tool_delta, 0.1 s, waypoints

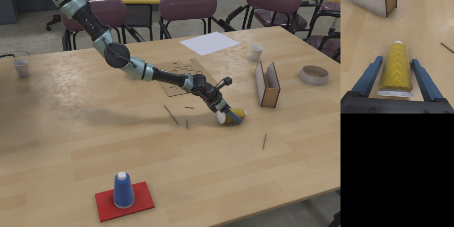R 279 761 1002, 67 71 23, 32 0 -95, 65. Camera 784, 2 60 80, 100 -3 0

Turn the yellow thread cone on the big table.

R499500502500501500500
